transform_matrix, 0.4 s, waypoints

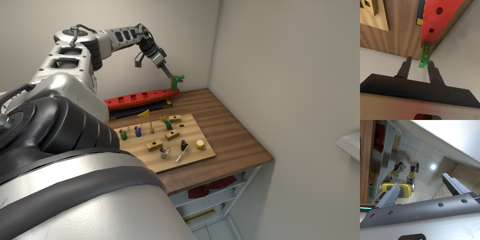R 279 -210 405, 0 0 -100, 30 -95 0, 110. L 471 644 186, 50 -15 -85, 28 96 0, 42. Base. Head 52 42. Camera 92 66 481, 47 59 -66, 78 -62 0
right matrix: 0.955 0.298 0.000 0.279 0.298 -0.955 -0.002 -0.210 0.000 0.002 -1.000 0.405; gripper: 0.110
left matrix: -0.815 0.285 0.505 0.471 0.244 0.959 -0.147 0.644 -0.526 0.003 -0.851 0.186; gripper: 0.042
base: 0.000 0.000 0.000
head: 0.900 0.726

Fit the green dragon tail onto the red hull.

right matrix: 0.955 0.298 0.001 0.280 0.298 -0.955 -0.002 -0.210 0.000 0.002 -1.000 0.404
left matrix: -0.911 0.311 0.272 0.431 0.302 0.950 -0.074 0.579 -0.282 0.015 -0.959 0.170; gripper: 0.034
